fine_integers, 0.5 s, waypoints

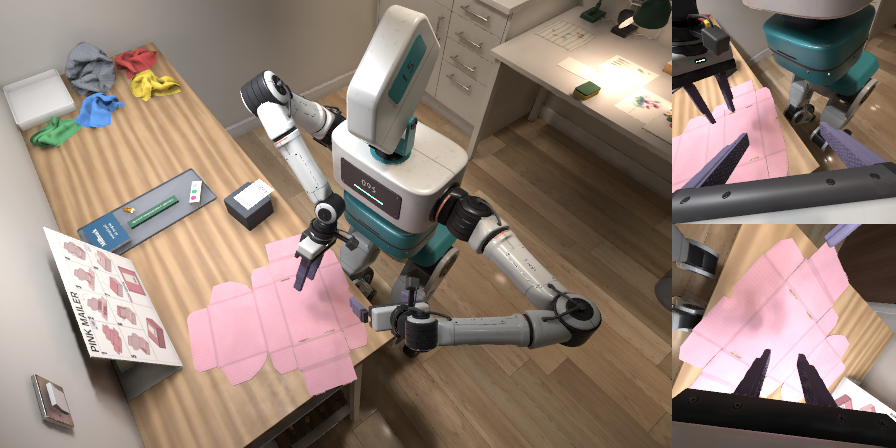R 378 -23 118, 40 -5 -92, 91 18 38, 48. L 298 176 159, -28 -62 -73, -81 57 -17, 128. Base. Camera 701 454 1157, -41 -43 -81, -70 72 -3
37802,-2325,11840,17863,21312,3186,4800,29820,17640,15905,10802,-22516,6252,12800,0,0,0

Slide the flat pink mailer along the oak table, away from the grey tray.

38270,-1645,4547,22150,15119,4013,0,25374,16277,12137,14097,-17004,8096,12800,-1,-3,-3
